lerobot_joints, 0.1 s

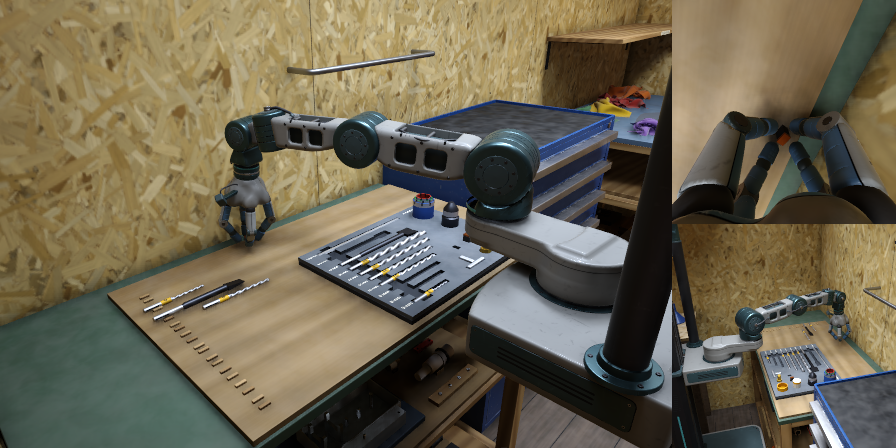R joints 4 -23 77 23 2 73 42, 780 173 40, 12 3 -99, 90 -43 10, 28, tips 0 -24 157, 24 0 157, 0 23 157, -23 0 157. Torso joints 580. Base. Camera -178 757 567, 67 -62 -42, -69 -73 -3
{"j1.pos": 3.8, "j2.pos": -22.8, "j3.pos": 77.3, "j4.pos": 22.7, "j5.pos": 2.4, "j6.pos": 73.1, "j7.pos": 41.9, "grip.pos": 17, "thumb_x.pos": 0.0, "thumb_y.pos": -23.7, "thumb_z.pos": 157.4, "index_x.pos": 23.6, "index_y.pos": 0.0, "index_z.pos": 157.3, "middle_x.pos": 0.0, "middle_y.pos": 23.2, "middle_z.pos": 157.1, "ring_x.pos": -23.4, "ring_y.pos": 0.0, "ring_z.pos": 157.2, "t1.pos": 579.8, "forward.pos": 0.0, "left.pos": 0.0, "turn_left.pos": 0.0}

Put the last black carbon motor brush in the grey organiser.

{"j1.pos": 3.8, "j2.pos": -22.8, "j3.pos": 77.3, "j4.pos": 22.7, "j5.pos": 2.4, "j6.pos": 73.1, "j7.pos": 41.9, "grip.pos": 12, "thumb_x.pos": 0.0, "thumb_y.pos": -18.8, "thumb_z.pos": 157.4, "index_x.pos": 18.7, "index_y.pos": 0.0, "index_z.pos": 157.3, "middle_x.pos": 0.0, "middle_y.pos": 19.3, "middle_z.pos": 157.1, "ring_x.pos": -19.4, "ring_y.pos": 0.0, "ring_z.pos": 157.2, "t1.pos": 579.8, "forward.pos": 0.0, "left.pos": 0.0, "turn_left.pos": 0.0}
